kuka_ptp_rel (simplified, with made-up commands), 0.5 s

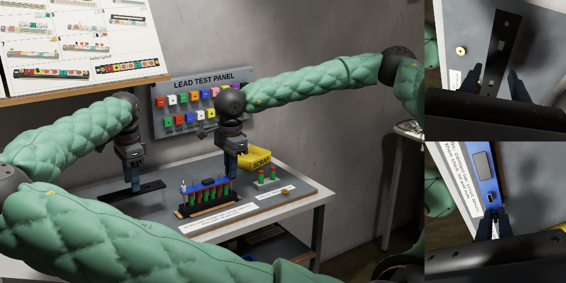R joints 112 37 -107 108 -75 82 -12, 733 -96 106, 0 0 -100, 98 -18 0, 12. L joints 110 38 -105 94 105 -86 -48, 834 171 129, 0 0 -100, 98 -19 0, 50. Torso joints 477. Camera -71 626 656, 72 -58 -39, -64 -77 -3

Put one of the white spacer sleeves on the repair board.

R: PTP_REL {A1 2.60, A2 -0.09, A3 0.81, A4 -0.74, A5 2.41, A6 1.91, A7 -0.69}
R: GRIP(10.2)
L: PTP_REL {A1 0.08, A2 -0.02, A3 0.04, A4 -0.04, A5 0.07, A6 -0.10, A7 -0.02}
SET_torso({t1 -1.6})
